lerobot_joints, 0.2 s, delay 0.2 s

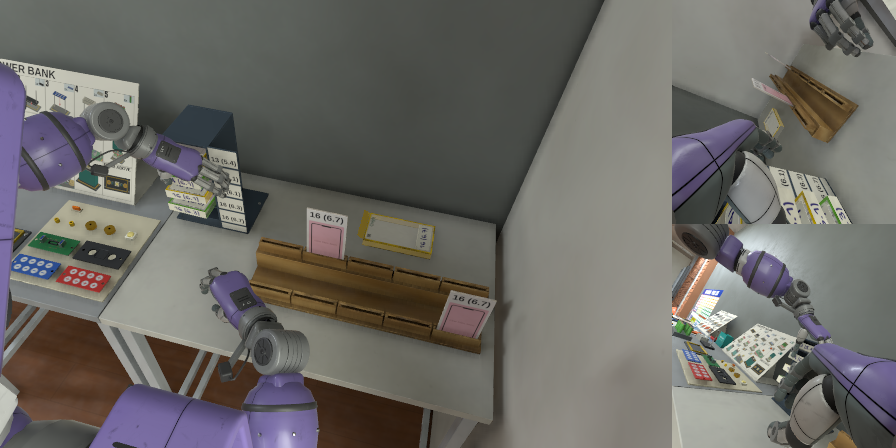R joints 17 13 -9 121 59 -53 -31, 437 -17 114, 32 56 -76, 58 52 63, 23, tips 15 28 124, 23 66 125, 6 66 125, -10 40 66. L joints 98 31 -76 61 106 -58 -78, 652 108 179, 41 -3 -91, 2 100 -3, 96, tips 15 16 121, 21 -110 122, 4 -110 124, -13 -110 120. Torso joints 486. Base. Camera -6 -326 857, 68 13 -72, 23 -97 5
{"right_j1.pos": 16.9, "right_j2.pos": 12.6, "right_j3.pos": -8.9, "right_j4.pos": 121.3, "right_j5.pos": 58.9, "right_j6.pos": -53.1, "right_j7.pos": -31.4, "right_grip.pos": 24, "right_thumb_x.pos": 15.3, "right_thumb_y.pos": 27.7, "right_thumb_z.pos": 124.3, "right_index_x.pos": 23.2, "right_index_y.pos": 66.2, "right_index_z.pos": 125.4, "right_middle_x.pos": 5.9, "right_middle_y.pos": 65.8, "right_middle_z.pos": 125.3, "right_ring_x.pos": -9.8, "right_ring_y.pos": 40.3, "right_ring_z.pos": 66.0, "left_j1.pos": 98.3, "left_j2.pos": 31.3, "left_j3.pos": -76.2, "left_j4.pos": 61.2, "left_j5.pos": 106.5, "left_j6.pos": -57.6, "left_j7.pos": -78.1, "left_grip.pos": 100, "left_thumb_x.pos": 15.5, "left_thumb_y.pos": 16.4, "left_thumb_z.pos": 120.6, "left_index_x.pos": 21.1, "left_index_y.pos": -109.8, "left_index_z.pos": 122.2, "left_middle_x.pos": 4.3, "left_middle_y.pos": -110.3, "left_middle_z.pos": 123.6, "left_ring_x.pos": -12.8, "left_ring_y.pos": -110.0, "left_ring_z.pos": 120.1, "t1.pos": 485.8, "forward.pos": 0.0, "left.pos": 0.0, "turn_left.pos": 0.0}

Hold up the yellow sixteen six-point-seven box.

{"right_j1.pos": 17.0, "right_j2.pos": 12.7, "right_j3.pos": -8.9, "right_j4.pos": 121.4, "right_j5.pos": 58.9, "right_j6.pos": -53.1, "right_j7.pos": -31.3, "right_grip.pos": 24, "right_thumb_x.pos": 15.4, "right_thumb_y.pos": 27.8, "right_thumb_z.pos": 124.3, "right_index_x.pos": 23.2, "right_index_y.pos": 66.2, "right_index_z.pos": 125.4, "right_middle_x.pos": 5.9, "right_middle_y.pos": 65.7, "right_middle_z.pos": 125.3, "right_ring_x.pos": -9.8, "right_ring_y.pos": 40.4, "right_ring_z.pos": 65.6, "left_j1.pos": 104.3, "left_j2.pos": 46.7, "left_j3.pos": -81.6, "left_j4.pos": 89.0, "left_j5.pos": 97.6, "left_j6.pos": -53.6, "left_j7.pos": -43.9, "left_grip.pos": 100, "left_thumb_x.pos": 14.6, "left_thumb_y.pos": 17.0, "left_thumb_z.pos": 120.0, "left_index_x.pos": 21.1, "left_index_y.pos": -109.8, "left_index_z.pos": 122.2, "left_middle_x.pos": 4.4, "left_middle_y.pos": -109.7, "left_middle_z.pos": 123.7, "left_ring_x.pos": -12.8, "left_ring_y.pos": -110.2, "left_ring_z.pos": 120.0, "t1.pos": 485.4, "forward.pos": 0.2, "left.pos": 0.0, "turn_left.pos": 0.0}
